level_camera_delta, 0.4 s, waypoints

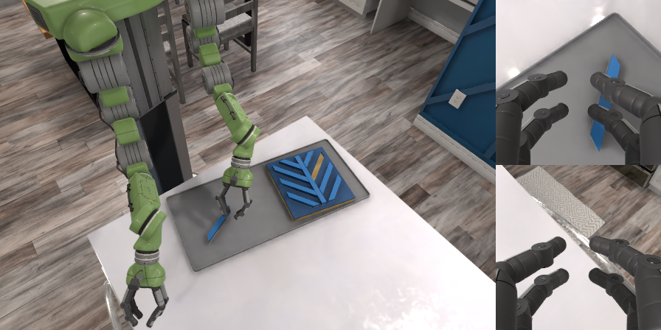R -257 991 252, -6 67 -74, -100 0 8, 22, tips 18 -19 147, 18 19 147, -18 18 146, -18 -18 147. L -41 1021 580, -16 74 -65, -97 0 25, 21, tips 18 19 146, 18 -19 147, -18 -18 146, -18 18 146. Base. Camera 1108, 1 80 60, 100 -1 0

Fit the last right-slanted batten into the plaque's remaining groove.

R500500500500500500501t500500500i500500500m500501500r500499500 L455516488500531501499i500500500m500500500r500500500 B500500500
